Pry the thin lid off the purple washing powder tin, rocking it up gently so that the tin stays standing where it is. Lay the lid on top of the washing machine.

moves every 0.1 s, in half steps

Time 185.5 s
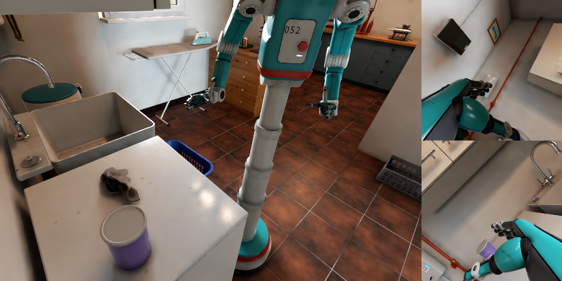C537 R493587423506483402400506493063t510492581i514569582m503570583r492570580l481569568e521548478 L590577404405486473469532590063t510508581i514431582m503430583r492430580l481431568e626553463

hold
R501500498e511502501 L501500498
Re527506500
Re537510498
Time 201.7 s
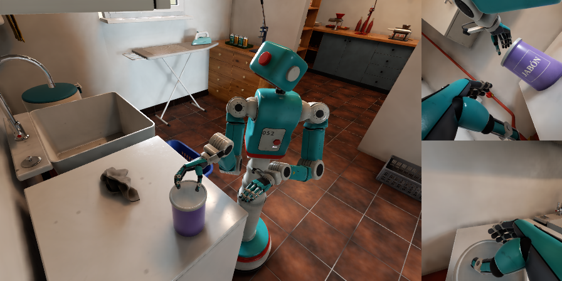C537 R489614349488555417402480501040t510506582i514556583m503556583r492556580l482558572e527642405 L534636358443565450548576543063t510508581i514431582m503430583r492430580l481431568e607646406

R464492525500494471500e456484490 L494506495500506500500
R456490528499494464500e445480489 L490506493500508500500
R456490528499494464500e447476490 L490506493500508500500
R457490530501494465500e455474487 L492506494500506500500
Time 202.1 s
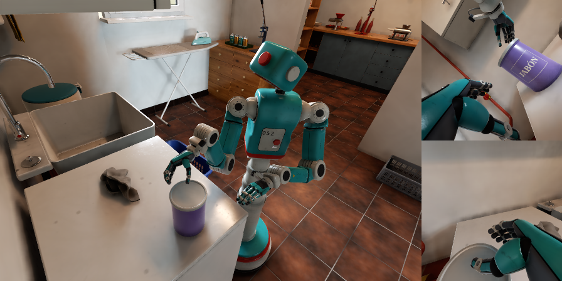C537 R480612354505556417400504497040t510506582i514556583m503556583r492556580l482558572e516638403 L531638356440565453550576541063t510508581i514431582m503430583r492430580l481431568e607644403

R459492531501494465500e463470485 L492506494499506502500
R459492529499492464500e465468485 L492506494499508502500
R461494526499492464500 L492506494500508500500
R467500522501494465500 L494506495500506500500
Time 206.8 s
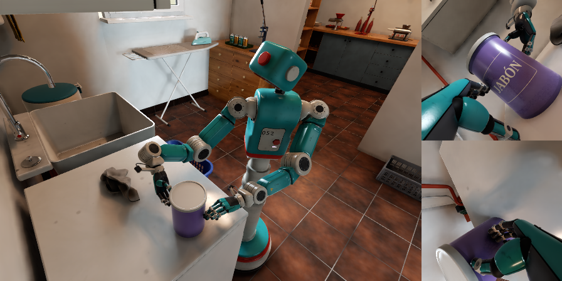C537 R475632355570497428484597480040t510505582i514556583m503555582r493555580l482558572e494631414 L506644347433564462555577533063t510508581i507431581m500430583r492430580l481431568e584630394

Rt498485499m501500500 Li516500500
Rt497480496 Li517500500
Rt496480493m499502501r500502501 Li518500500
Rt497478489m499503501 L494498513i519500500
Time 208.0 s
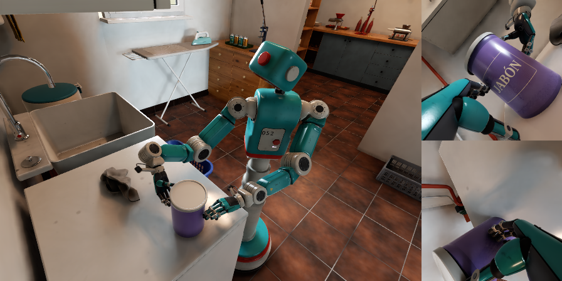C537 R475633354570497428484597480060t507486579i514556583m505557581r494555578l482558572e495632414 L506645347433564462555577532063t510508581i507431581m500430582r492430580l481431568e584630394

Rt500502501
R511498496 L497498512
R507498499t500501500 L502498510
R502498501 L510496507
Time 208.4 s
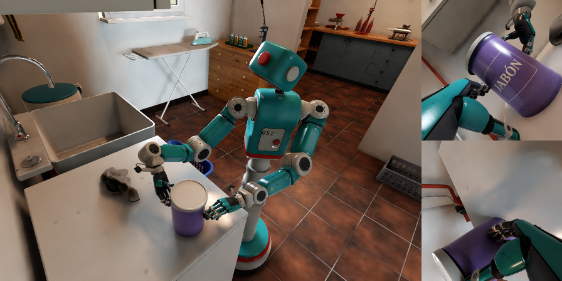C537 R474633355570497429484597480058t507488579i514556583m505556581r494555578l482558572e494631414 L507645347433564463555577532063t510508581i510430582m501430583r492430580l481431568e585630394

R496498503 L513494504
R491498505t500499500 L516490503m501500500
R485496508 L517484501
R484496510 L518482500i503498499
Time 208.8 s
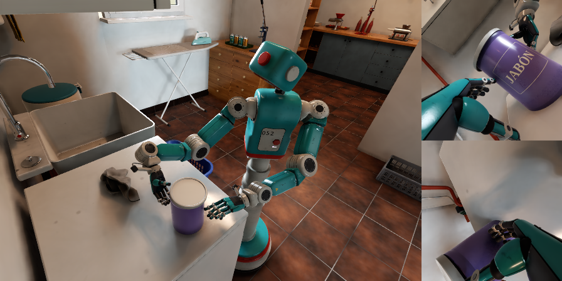C537 R471633355570496429485597480059t507487579i514556583m504555582r493555579l482558572e493630414 L509642347432564463556577531063t510508581i527432582m503430583r492430580l481431568e589630392

R491498509 L513488500i492498500
Li488499501
Li489500500
Li494500500
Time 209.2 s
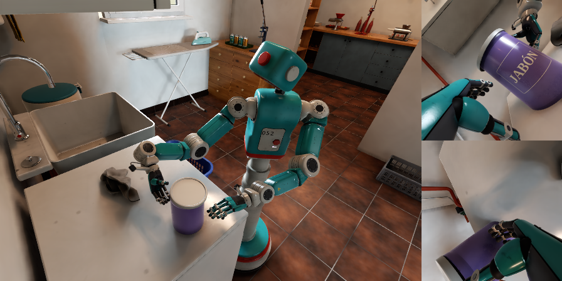C537 R470633356570496429485597480059t507487579i514556583m504555582r493555579l482558572e492629415 L510642346433564463556577531063t510508581i515431582m503430583r492430580l481431568e590629391

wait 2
L505496504
hold
L505498504
hold
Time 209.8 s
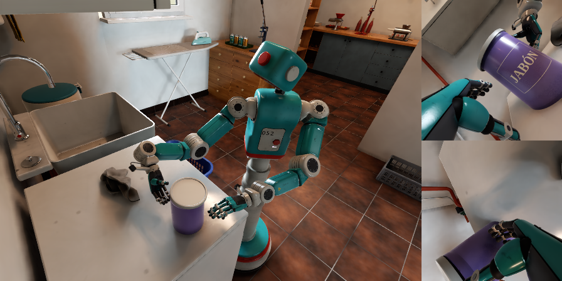C537 R470633356570496429485597480059t507487579i514556583m504555582r493555579l482558572e492629415 L511642346433564463556577531063t510508581i514430582m503430583r492430580l481431568e591629391

hold
R505482513511500490500t501505502i500497500m499498501r499498501 L504478506
R508466521521498479500t503520503l500497500e480476506 L502460510
R510460525524498478500m499498501e476472508 L500454509
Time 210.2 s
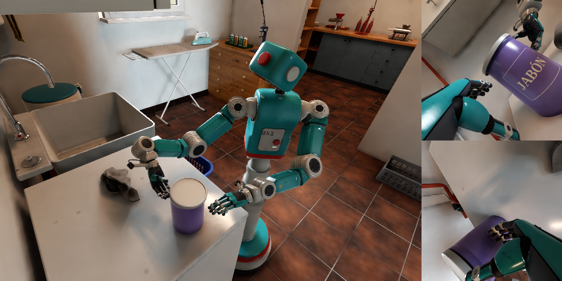C537 R471628358570496429495599489046t509498582i514553583m503554583r492554580l482556573e490627415 L511636347433564463556577530063t510508581i514430582m503430583r492430580l481431568e592629390

R509464522520498481500t502515501e480474506 L500456509
R512470512512500488500t501503501i500497500m500498500e488480503 L501464507e503476484
R514476502505500494500t501515499i500490499m500494499e494488499 L499474506
R515482496t500506500i500497500m500498500e497492496 L495484506
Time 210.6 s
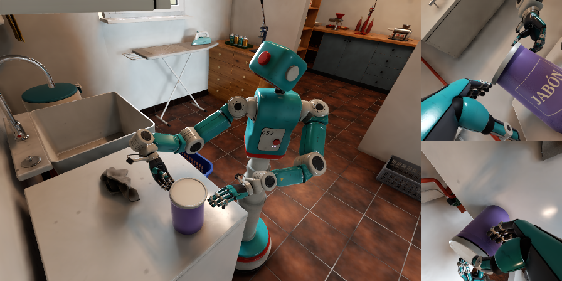C537 R473623360570496429503600498027t510512583i514547582m503550582r492553580l482555572e487623417 L510630348433564463556577531063t510508581i514430582m503430583r492430580l481431568e593625388

R512484497t501518496i500493499m500496499e496494498 L492492507
R510482498501500503500t500495500i500506501m500503501e494490499 L495496506
R509478500505500504500m500503500e492484498
R508474502505500507500e491480496 L501498503
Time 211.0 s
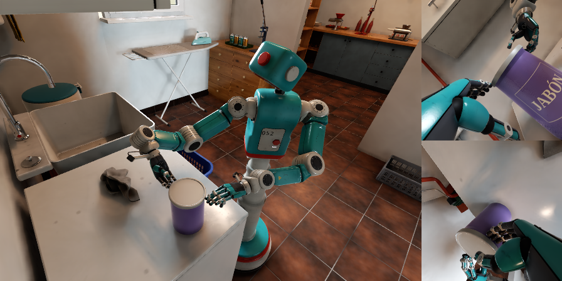C537 R474619359570499428501600500030t510512582i514551583m502552583r492553580l482555572e486622417 L508629348433564463556577531063t510508581i514430582m503430583r492430580l481431568e592625388

R506474501505500507500m500502500e491478496 L503498504
R506474501506500505500e491476496
R508476502505500504500e493480497
R512482499504500506500e495484496
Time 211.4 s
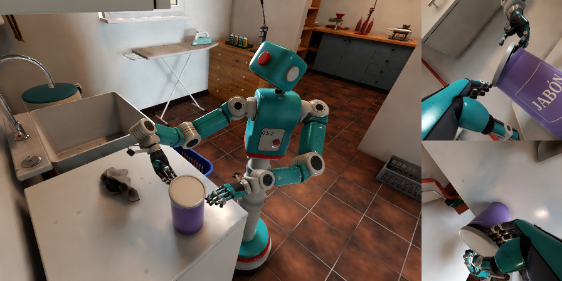C537 R475614358570505429497600504034t510509582i514552583m502553583r492553580l482555572e484618417 L508629348433564463556577531063t510508581i514430582m503430583r492430580l481431568e591625388

R516488494504500506500e498488495
R519492493505500504500e500492491
R519494493505500504500e499492493
hold
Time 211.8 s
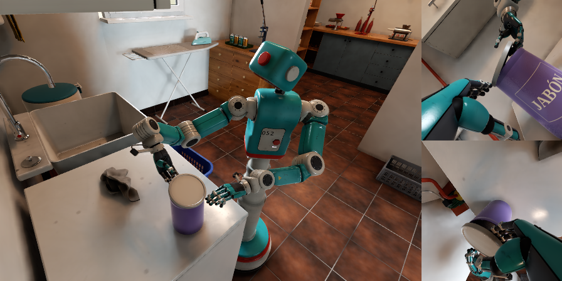C537 R478613356570510429493599507034t510509582i514553583m502553583r492553580l482555572e484616416 L508629348433564463556577531063t510508581i514430582m503430583r492430580l481431568e591625388

hold
R505498504
hold
Rt500505500i500494500m500495500r500495500l500496500
R505500503 Le499488493
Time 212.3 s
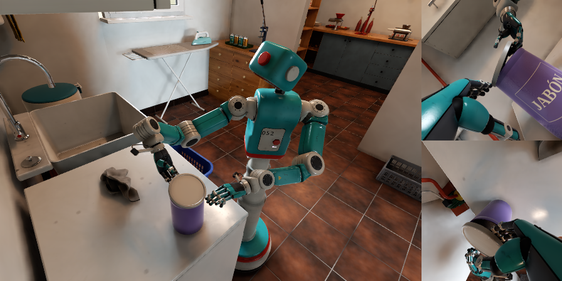C537 R478613356570510429493599507032t510510582i514552583m502552583r492552580l482554572e484616416 L508629348433564463556577531063t510508581i514430582m503430583r492430580l481431568e591625388

R505502503t500506500i500494500m500495500r500495500l500496500e497496501
R505504504t500505500i500493500m500495500r500495500l500496500e494494504
Rt500505500i500493500m500495500r500495500l500496500e496496505
R505502504t500505500i500493500m500495500r500495500l500496500
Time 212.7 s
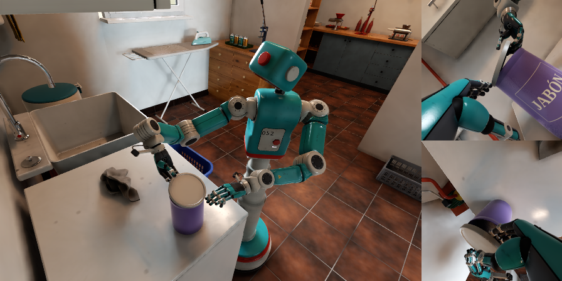C537 R478614356570510429493599507018t510516582i514543583m503545583r492545580l482549572e483616418 L508629348433564463556577531063t510508581i514430582m503430583r492430580l481431568e592624387

Rt500505500i500492500m500494500r500495500l500496500e496494503 L501498503
R504502502t500505500i500492500m500494500r500495500l500496500
R503502504t500505500i500493499m500494500r500495500l500495500 Le498488495
R505502504t500506500m500494500r500495500l500495500
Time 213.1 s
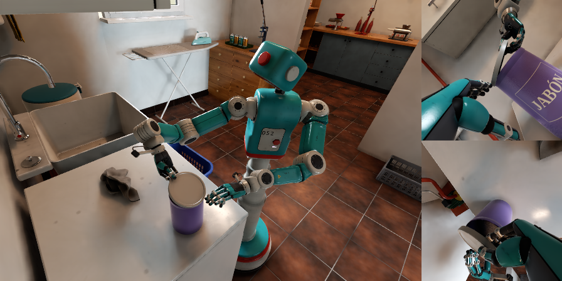C537 R478614356570510429493599507005t510522583i514535583m502539583r492539581l482544572e483615419 L508629348433564463556577530063t510508581i514430582m503430583r492430580l481431568e592623386

R505502504t500501499m500494499r500495500l500494500e497496501
R505502504t500504499i500496499m500499500r500491500l500492500
R505502504t500510497i499493498m500499499l500490500
Rt501516494i499492496m500499498 L503500504
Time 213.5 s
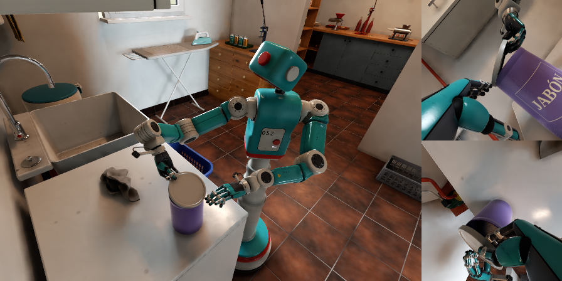C537 R478615356570510429493599507003t510522583i514533583m502535583r492532581l482535573e482615420 L508629348433564463556577531063t510508581i514431582m503430583r492430580l481431568e592623386

Rt501518493i499491496m500498498r500497498
R503494504498500499500 L506498505e503490495
R502490505495500496500i500490496r500498499 L513496506
R504484506488500488500 L523496509
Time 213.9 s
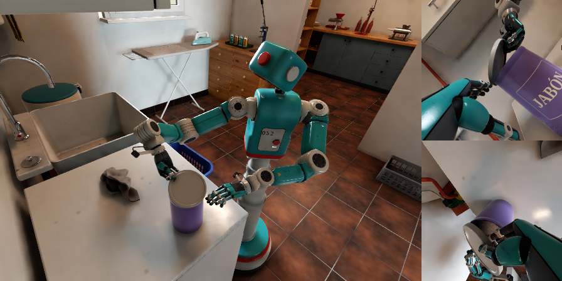C537 R478614356570508429494600506000t511524582i513534583m502533581r491530580l481531573e482615420 L509629349433564463557577530063t510508581i514430582m503430583r492430580l481431568e593622385

R504478506482500482500t500515494 L531494510
R502476505481500480500 L534494512
R502476505480500482500 L532494511
R503484504488500488500 L521498508
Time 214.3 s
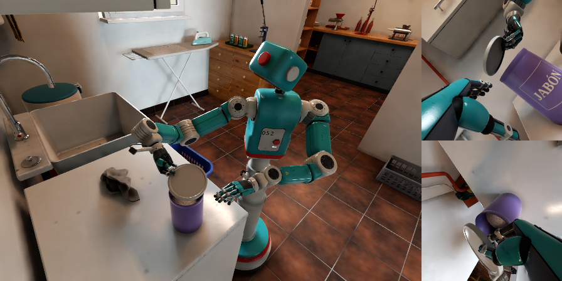C537 R478609356570489429508599492000t511524582i513534583m502533581r491530581l482531573e483617420 L515628350433564463556577530063t510508581i514430582m503430583r492430580l481431568e600623384

R503494504495500496500 L509498504
Rt499515494i500489495 L503498504
hold
R503498508t498515494i499491496 L507498503
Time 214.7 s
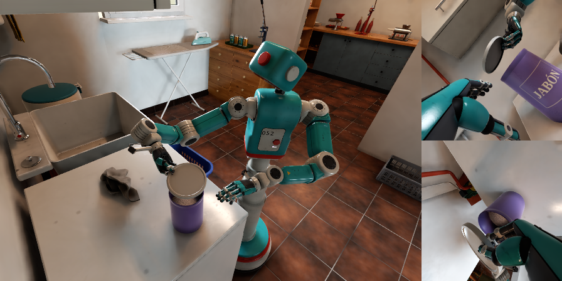C537 R478608356569486429510599490000t512523582i516533583m502533581r491530581l482531573e483617420 L516628351433564463557577530063t510508581i514430582m503430583r492430580l481431568e601623384

R487498532501500503500 L529496505502496501500
R470498559505502504500 L552494507502490501500
R462498575506504505500t499516494i501490496r501498499e479484552 L566492510500486500500e554504504
R460498579505504507500e479476559 L573492510498484499500
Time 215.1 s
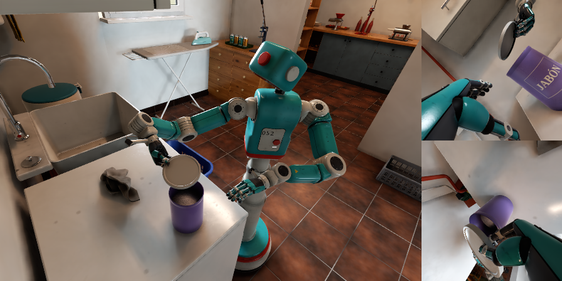C537 R472608366568490428507599493000t510524582i511534583m502533581r491530581l482531573e480616427 L525628351435564460554576535063t510508581i514430582m503430583r492430580l481431568e610624385

R457498581505502507500t499515494i501488495e483474554 L580492509500484500500
R455500580508502506500e490476544 L587490508500482500500
R460512574507504508500i499491496l500499500e493484537 L584490509500482500500
R467528564507502508500e499494530 L576492508500484500500
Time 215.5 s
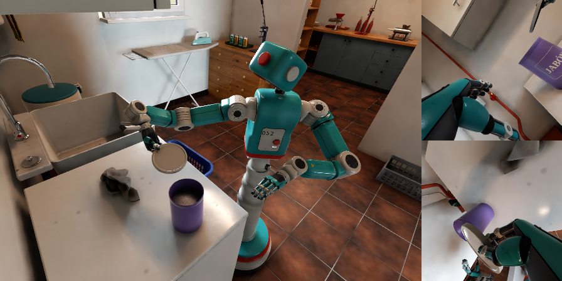C537 R462610382567497426502600498000t510522583i515533583m502533581r492530581l482532573e478612438 L543626353441564452550577541063t510508581i514430582m503430583r492430580l481431568e625625389

R477554549508502506500e502506528 L564494506500488500500
R484572534506502505500e503512526 L555494506500490500500
R487578527505500507500 L550494506500490500500
R487580527507500508500 L550494506500488500500
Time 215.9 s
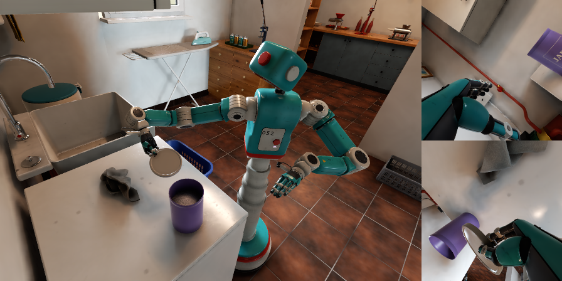C537 R457624391567503425498600502000t510523582i514533583m502533581r492530581l482531573e479615444 L555625354445565447546576545063t510508581i514430582m503430583r492430580l481431568e634624394

R488580525507500508500 L550496506500490500500
R491576524508500506500 L548496505500490500500
R493564519508502506500 L541496506500492500500
R496548513507502508500 L533496505500494500500
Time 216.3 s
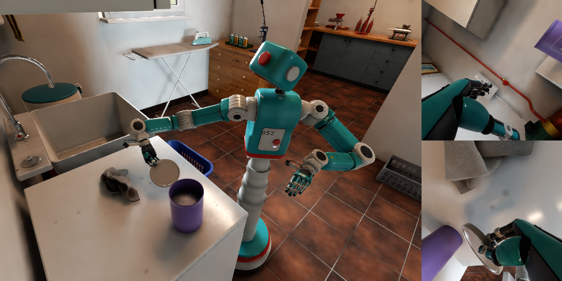C537 R454640395566511426493599508000t510523582i514533583m502533581r492530581l482531573e481618444 L565624354449565443543576549063t510508581i514430582m503430583r492430580l481431568e642623399

R499536506507500508500 L527496504500494500500
R503526504507500508500 L522496504
R504512502505500504500 L514498502500498500500
hold
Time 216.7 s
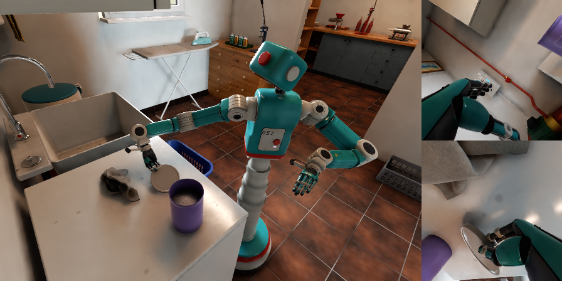C537 R454646396565517426488599513000t510523582i514533583m502533581r492529580l482531573e481620444 L569623355451565442541576550063t510508581i514430582m503430583r492430580l481431568e645621401

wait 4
L502500501
hold
hold
hold
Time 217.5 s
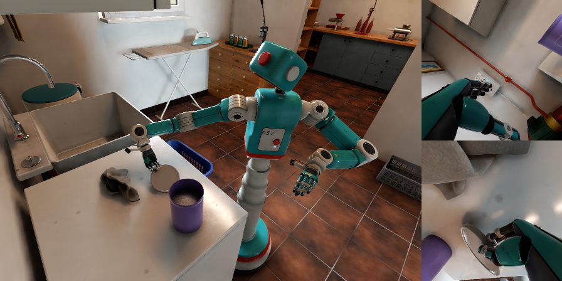C537 R454646396565517426489599513000t510523582i514533583m502533581r492529580l482531573e481620444 L569624354451565442541576550063t510508581i514430582m503430583r492430580l481431568e645621401

R502502501511500510500t499508497i499496498r500499500
R502506501522500519500t500499500i500499500r500499500l500501500
R504508502525500523500t500498500i500502500m500502500r500503500l499502501
R504506502525500523500t500496500i500504500m500505500r500506500l499503501
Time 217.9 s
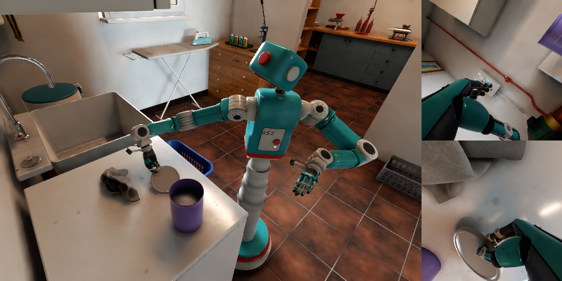C537 R454648396562536430476593527005t511519583i514535583m502534581r492530580l482532573e481619446 L569624354451565442541576550063t510508581i514430582m503430583r492430580l481431568e645621401

R504504502525500523500t499492499i501513500m500511501r499513500l499510501
R504504500525500523500t499493499i500516499m500511502r500513500l499518499
R504506500525500523500t499496499l500514499
R502506501525500523500t500501500i499504499m500504501r501507500
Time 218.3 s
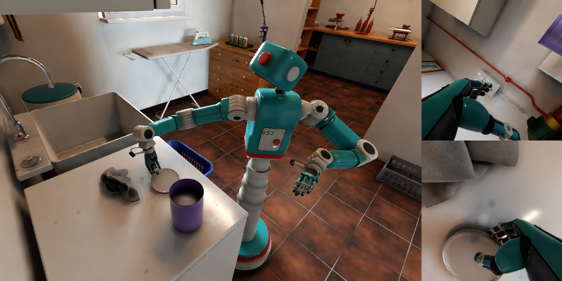C537 R454651396554558439461581543025t510513582i514549583m502545583r492544580l482547573e481617447 L569624354451565442541576550063t510508581i514430582m503430583r492430580l481431568e645621401

R501504503524500520500i500498500m500502500l500504499
R499502506519500516500i500497500l500501499
R494500513511500510500r500501500
R488498521505500504500
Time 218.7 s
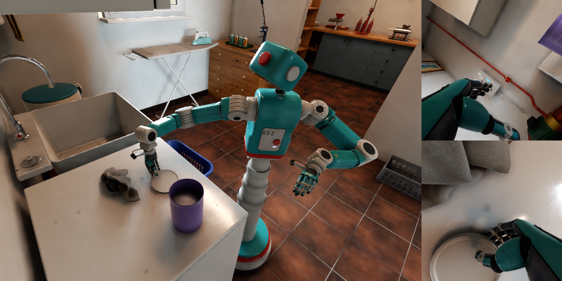C537 R452652397548570447454572552022t510515582i514547583m502546582r492547580l482549572e480616447 L569624354451565442541576550063t510508581i514430582m503430583r492430580l481431568e645621401

R484496524503500504500
R485488522500500504500
R489470519497500507500
R490454517495498511500
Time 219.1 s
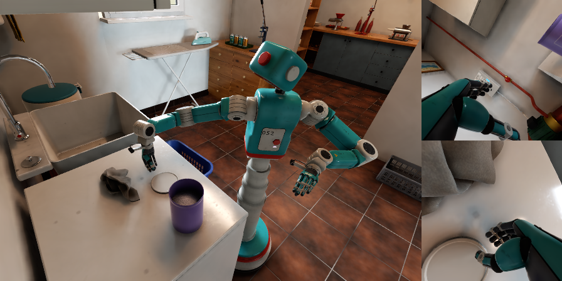C537 R449647401545571446451570552022t510515582i514547583m502546582r492547580l482549572e480615448 L569624354451565442541576550063t510508581i514430582m503430583r492430580l481431568e645621401

R492444516492498512500
R492444516492498512500
R497462512
R500486504498500504500
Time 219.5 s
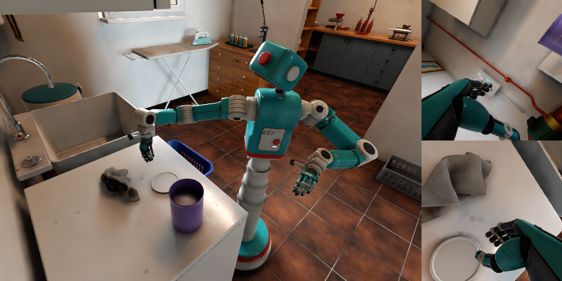C537 R447638404541572444445569548022t510515582i514547583m502546582r492547580l482549572e480615450 L569624354451565442541576550063t510508581i514430582m503430583r492430580l481431568e645621401

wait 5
R502498501
hold
hold
hold
R517492477489496508500t500488500i500512500m500512500r500511500l500510500e502502505
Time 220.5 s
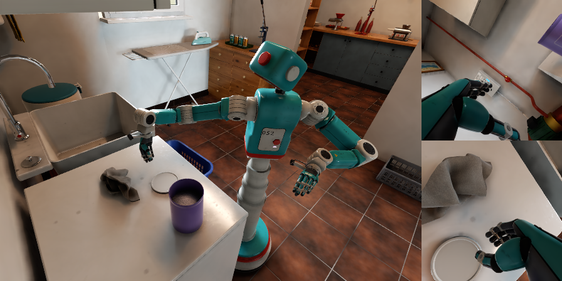C537 R447639403540572443445568548022t510515582i514547583m502546582r492547580l482549572e480615450 L569624354451565442541576550063t510508581i514430582m503430583r492430580l481431568e645621401

R531486453476494517500t500477499i500523499m500520501r500523500l498520496e505508509
R537484445473494520500m500520500l499518495e508516506
R537484445473494520500m500513500l500510496
R537484445472494522500r500504499
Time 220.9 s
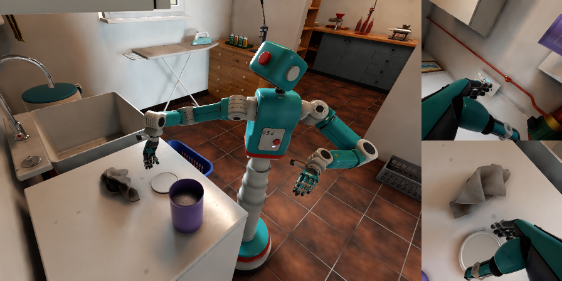C537 R454636392533566433434567533063t510493582i514569582m502567583r492569581l481567568e482618452 L569624354451565442541576550063t510508581i514430582m503430583r492430580l481431568e645621401

R537484445472494522500
R537484445473492520500
R535486446473494520500
R536488453476498522500
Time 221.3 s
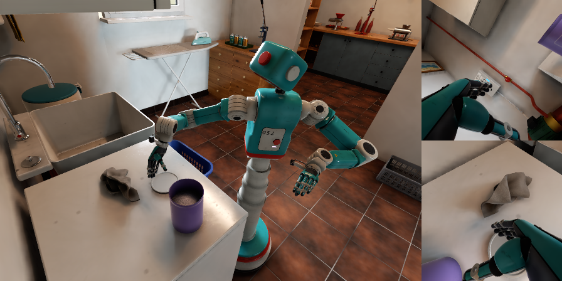C537 R461633379527556422422561517063t510492581i514570582m502569583r492570580l481569568e483620451 L569624354451565442541576550063t510508581i514430582m503430583r492430580l481431568e645621401

R540490464478500523500
R543496480484508524500
R545500499491516524500e504506506
R547502509492520525500e503504504
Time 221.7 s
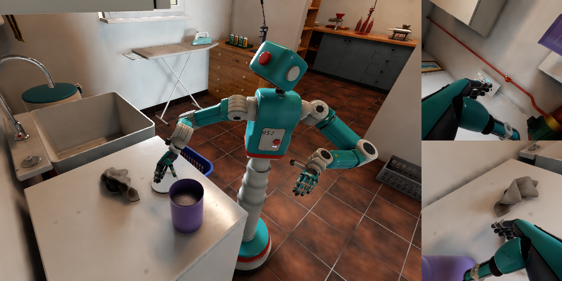C537 R469632374513551415414548515063t510492581i514570582m502569583r492570580l481569568e484622451 L569624354451565442541576550063t510508581i514430582m503430583r492430580l481431568e645621401

R548504512494522526500
R548506510494522526500e501510485
R547506509492522525500e504518473
R547506509492524525500e507524463
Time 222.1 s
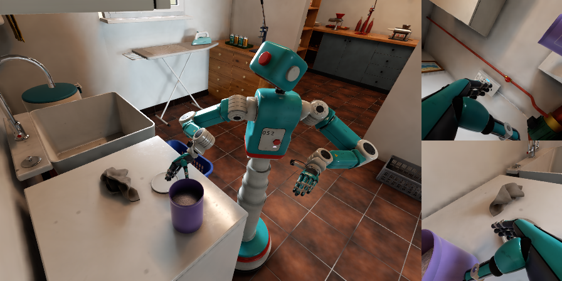C537 R478633375489547412409532528063t510492581i514570582m502569583r492570580l481569568e484625449 L569624354451565442541576550063t510508581i514430582m503430583r492430580l481431568e645622401

R546504506493524528500e513532455
R546506497493522528500e523542442
R546508487494522526500e536552433
R548510479494522526500e552558432
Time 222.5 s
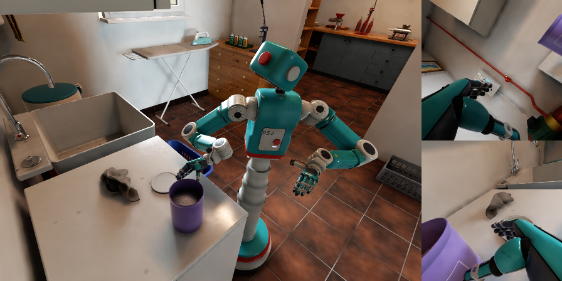C537 R487634374465538414411516543063t510492581i514570582m502569583r492570580l481569568e489634437 L569624354451565442541576550063t510508581i514430582m503430583r492430580l481431568e644621401

R550510475494522526500e575564441
R551510473494522526500e582556448
R547508476495520524500e574540456
R529504485495512515500
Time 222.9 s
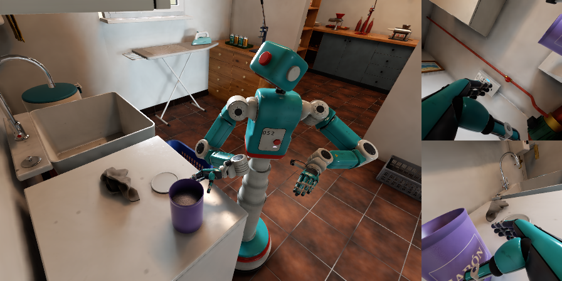C537 R497636369446526420418501557063t510492581i514570582m502569583r492570580l481569568e505645426 L569624354451565442541576550063t510508581i514430582m503430583r492430580l481431568e645621401

hold
R499498502 L498498504
hold
R498498499
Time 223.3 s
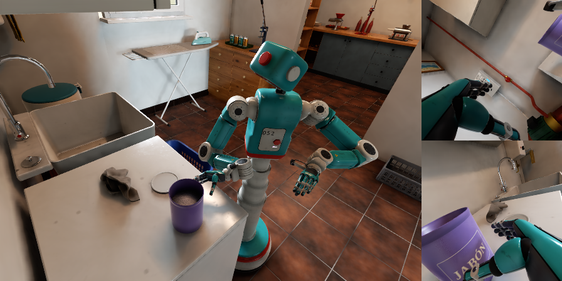C537 R498636368444524421418500558063t510492581i514570582m502569583r492570580l481569568e507646425 L569624354451565442541576550063t510508581i514430582m503430583r492430580l481431568e645621401

R491500487e510502494
R483502476e516506490
R480502473e519506489
R481500475e519504489
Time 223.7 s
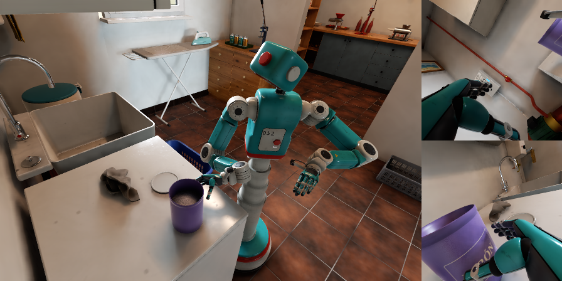C537 R495637363444524421418500558063t510492581i514570582m502569583r492570580l481569568e509646424 L569624354451565442541576550063t510508581i514430582m503430583r492430580l481431568e644622401

R478500481e513502491
R476500484e507500490
R471498482e506500487
R466498477e510500485
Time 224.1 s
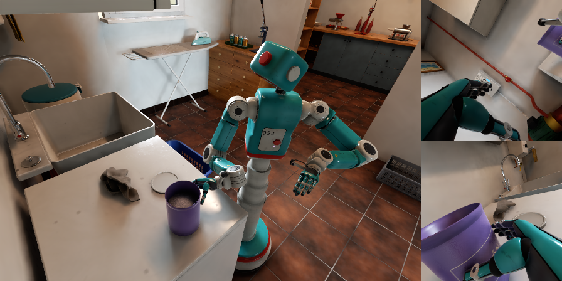C537 R490637358444524421418500558063t510492581i514570582m502569583r492570580l481569568e511647422 L569624354451565442541576550063t510508581i514430582m503430583r492430580l481431568e645621401

R459498474e509496480
R455498469
R452500466
R450500465
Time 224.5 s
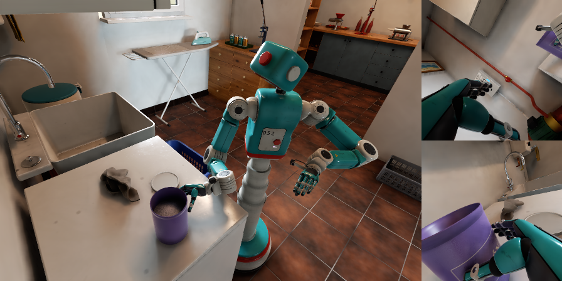C537 R481637351444524421418500558063t510492581i514570582m502569583r492570580l481569568e511645418 L569624354451565442541576550063t510508581i514430582m503430583r492430580l481431568e644621401

R451498468
R451498468
R451498468
R454498467
